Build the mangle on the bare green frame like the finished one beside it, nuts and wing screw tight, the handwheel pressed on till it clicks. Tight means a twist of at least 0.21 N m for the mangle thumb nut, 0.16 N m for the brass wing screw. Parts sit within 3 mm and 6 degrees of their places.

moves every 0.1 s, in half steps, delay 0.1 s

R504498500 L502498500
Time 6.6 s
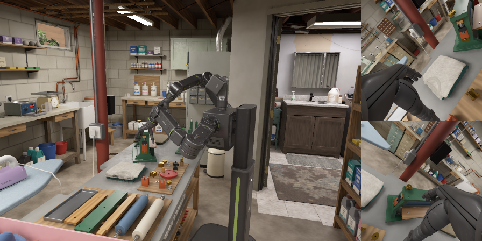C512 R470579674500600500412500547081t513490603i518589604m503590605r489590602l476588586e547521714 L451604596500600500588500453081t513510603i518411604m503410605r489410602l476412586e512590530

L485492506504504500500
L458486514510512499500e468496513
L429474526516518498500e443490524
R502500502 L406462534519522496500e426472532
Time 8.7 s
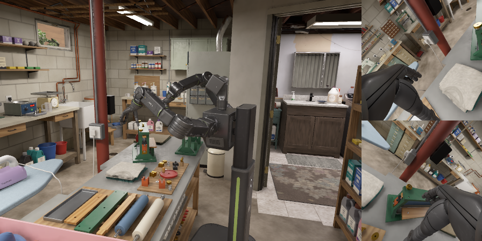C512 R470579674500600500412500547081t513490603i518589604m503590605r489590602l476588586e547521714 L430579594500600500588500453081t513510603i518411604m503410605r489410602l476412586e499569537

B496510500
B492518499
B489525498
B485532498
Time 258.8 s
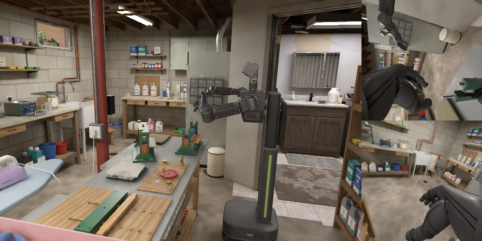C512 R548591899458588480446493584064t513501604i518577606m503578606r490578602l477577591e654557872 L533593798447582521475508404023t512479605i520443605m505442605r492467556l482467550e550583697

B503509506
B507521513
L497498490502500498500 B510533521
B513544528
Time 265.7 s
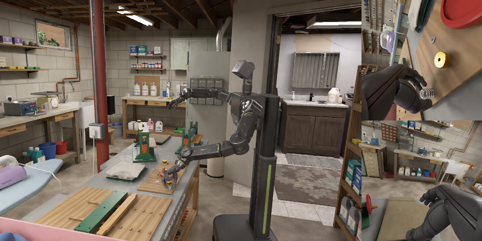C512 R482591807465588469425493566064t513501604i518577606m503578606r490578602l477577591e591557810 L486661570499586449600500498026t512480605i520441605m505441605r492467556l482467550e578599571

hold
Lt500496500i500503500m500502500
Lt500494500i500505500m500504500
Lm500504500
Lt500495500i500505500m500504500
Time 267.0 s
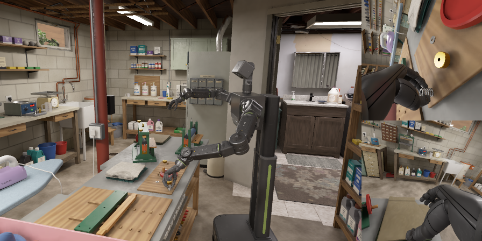C512 R482591807465588469425493566064t513501604i518577606m503578606r490578602l477577591e591557810 L486661570499586449600500498012t512472604i520448605m505448605r492467553l482467548e578599571

L502478500i499505499r500500498
L502462498r500500498l500500498
L502450498
L502442498r500500498l500500498
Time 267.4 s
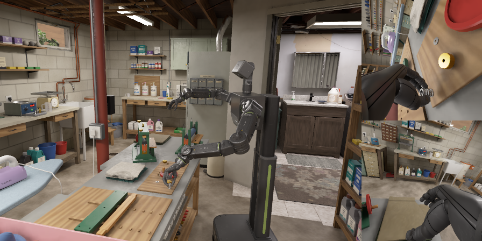C512 R482591807465588469425493566064t513501604i518577606m503578606r490578602l477577591e591557810 L486657570499586449600500498012t512472604i520448606m505448605r492467551l482467546e579598570

L502442500
L502456498t501492498m500504499r500499498l500499499
L502474500l500499499
Lt501491498
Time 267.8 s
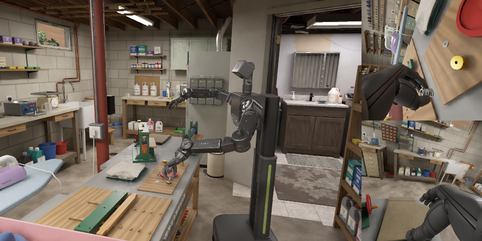C512 R482591807465588469425493566064t513501604i518577606m503578606r490578602l477577591e591557810 L486649570499586449600500498012t512472604i520448606m505448605r492466549l482466544e579594568

Lr500499499l500499499
hold
hold
L509486527500510500500
L518472558502520500500m500504498r499499499
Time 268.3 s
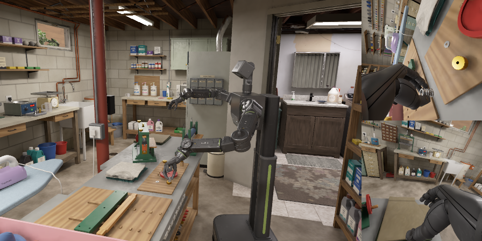C512 R482591807465588469425493566064t513501604i518577606m503578606r490578602l477577591e591557810 L486648570499586449600500498012t512472605i520448606m505448605r492465548l482465543e580594567

L528456592502530500500
L536444615504538500500t501491497e512478483
L542438629506542499500t501490496i499506498e505476487
L545436638506544499500m500504498
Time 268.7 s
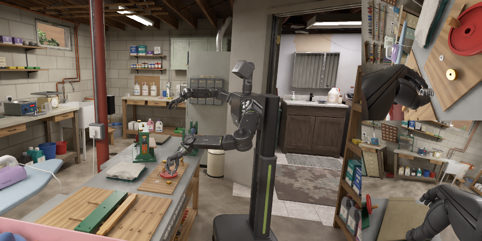C512 R482591807465588469425493566064t513501604i518577606m503578606r490578602l477577591e591557810 L489642582492586450599500484012t512472605i520448606m505448605r491464547l482465543e582592565

L545436640506546497500t501490497
L545438640506546497500r500499499
L547438642506548497500
L547438642504548496500
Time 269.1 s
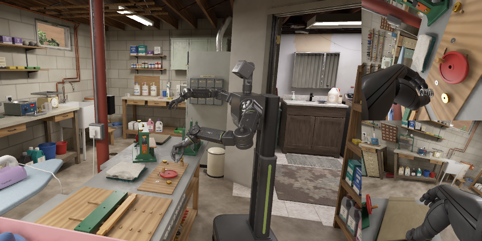C512 R482591807465588469425493566064t513501604i518577606m503578606r490578602l477577591e591557810 L496632605481588456592500460011t512472604i520448605m505448605r491464547l482465543e581589564

L545440642504548496500
L545440644504548496500
L545442644504548496500e438502537
L545444646504548496500e423478540
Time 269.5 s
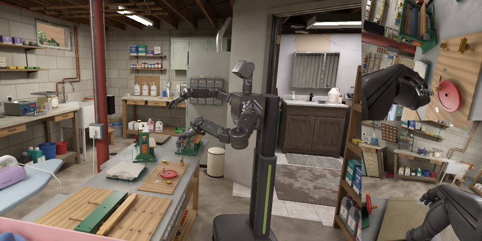C512 R482591807465588469425493566064t513501604i518577606m503578606r490578602l477577591e591557810 L502623628472589464578500438011t512472604i520448605m505448604r491464547l482465543e576591568

L543446645504550496500e413452543
L541448645503550494500e406440550
L540450647503550494500e403434562
L538454647503550494500e405436574
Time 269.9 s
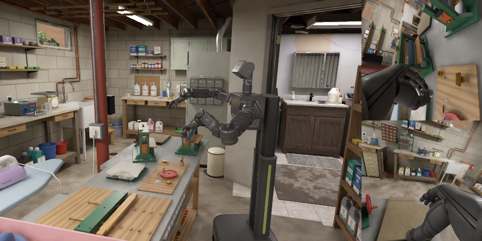C512 R482591807465588469425493566064t513501604i518577606m503578606r490578602l477577591e591557810 L509614652465590474559500419011t512472604i520448605m505448604r491464547l482465543e563586574

L534458649501552494500e410448589
L530460650501552494500
L528466654501554492500
L523470655501554492500
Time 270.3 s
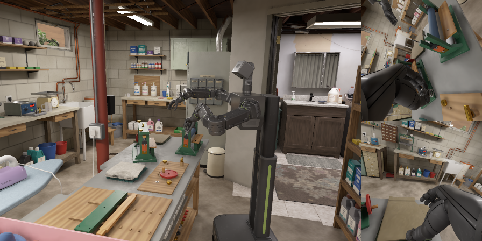C512 R482591807465588469425493566064t513501604i518577606m503578606r490578602l477577591e591557810 L514608676462591484534498406011t512472604i520448605m505448604r491464547l482465543e548577588

L515476657499556494500
L507482656499556494500
L500492651499554494500
L493498640497550494500
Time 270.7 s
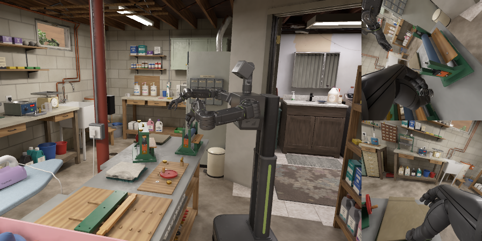C512 R482591807465588469425493566064t513501604i518577606m503578606r490578602l477577591e591557810 L516604702463593494505496400011t512472604i520448605m505448604r491464547l482465543e538575608

L487504617498542496500
L486506591498534496500
L490504557500522498500
hold
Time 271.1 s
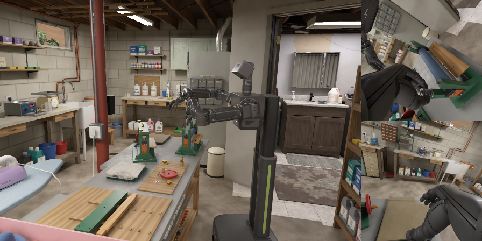C512 R482591807465588469425493566064t513501604i518577606m503578606r490578602l477577591e591557810 L515604722466594501480494402011t512472604i520448605m505448604r491464547l482465543e534574627

hold
L502500500
hold
hold
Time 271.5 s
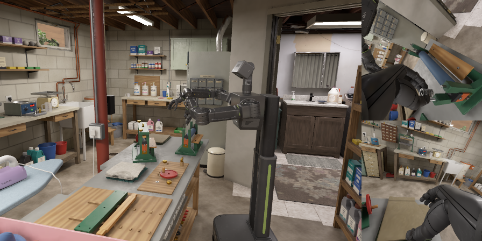C512 R482591807465588469425493566064t513501604i518577606m503578606r490578602l477577591e591557810 L514605726467594503475494403011t512472604i520448605m505448604r491464547l482465543e534574631

hold
hold
L502498496
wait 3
L502508496498500498500
L502518496496500496500
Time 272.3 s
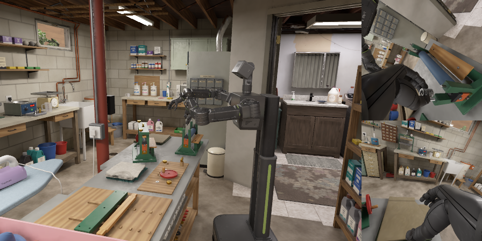C512 R482591807465588469425493566064t513501604i518577606m503578606r490578602l477577591e591557810 L514605726467594503475494403011t512472604i520448605m505448604r491464547l482465543e534574631

L503526494495500493500
L502530496495500493500
L502540496e504514502
L502550496e504518502
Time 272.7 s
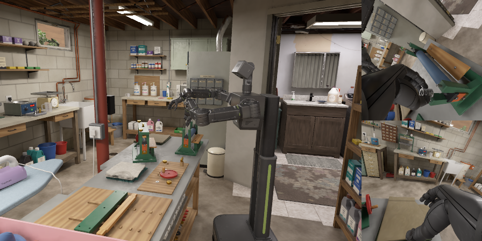C512 R482591807465588469425493566064t513501604i518577606m503578606r490578602l477577591e591557810 L514609725469595501474492404011t512472604i520448605m505448604r491464547l482465543e534576631

L502558496
L502558496
L502548498
L504536498
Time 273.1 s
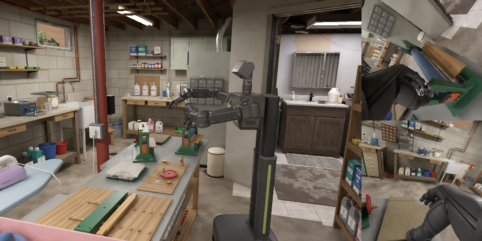C512 R482591807465588469425493566064t513501604i518577606m503578606r490578602l477577591e591557810 L514617725470596500474492404011t512472604i520448605m505448604r491464547l482465543e535579631

L500530496
L498524496
L500518496
L500520496
